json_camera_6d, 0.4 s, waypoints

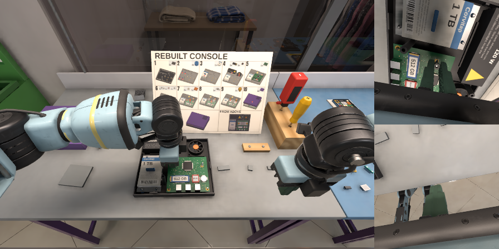R 239 159 411, 0 67 74, 100 -2 1, 0. L -46 120 538, 0 67 74, -2 -74 67, 10. Base. Head 0 47. Camera 522, 0 -68 -74
{"right": {"position": [0.239, 0.159, 0.411], "rotation": [-0.023, -0.740, 0.673, 1.000, -0.017, 0.014], "gripper": 0.000}, "left": {"position": [-0.046, 0.120, 0.538], "rotation": [-1.000, 0.017, -0.011, -0.020, -0.739, 0.674], "gripper": 0.010}, "base": [0.000, 0.000, 0.000], "head": [0.001, 0.829]}

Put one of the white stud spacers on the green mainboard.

{"right": {"position": [0.239, 0.159, 0.411], "rotation": [-0.023, -0.740, 0.673, 1.000, -0.017, 0.014], "gripper": 0.002}, "left": {"position": [-0.046, 0.124, 0.542], "rotation": [-1.000, 0.017, -0.011, -0.020, -0.739, 0.674], "gripper": 0.000}, "base": [0.000, 0.000, 0.000], "head": [0.001, 0.829]}
